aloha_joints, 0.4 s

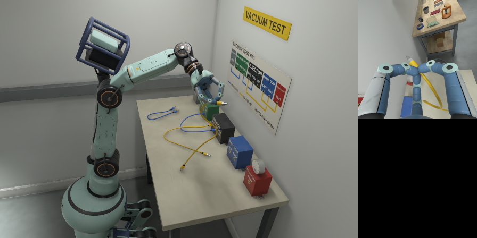R joints 5 -10 66 -54 80 -152, 422 -231 458, 29 -83 -47, -63 20 -75, 2, tips 0 -6 129, 10 4 133, -10 4 134. Torso joints 58. Base. Camera 79 -973 911, 22 81 -55, 97 -24 2
[0.091, -0.174, 1.148, -0.936, 1.401, -2.652, 0.01, 0.000, -0.006, 0.129, 0.010, 0.004, 0.133, -0.010, 0.004, 0.134, 0.058, 0.000, 0.000, 0.000]

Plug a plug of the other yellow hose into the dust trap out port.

[0.119, -0.109, 1.052, -0.969, 1.385, -2.666, 0.00, 0.000, -0.001, 0.126, -0.005, -0.003, 0.121, 0.005, -0.003, 0.122, 0.058, 0.000, 0.000, 0.000]
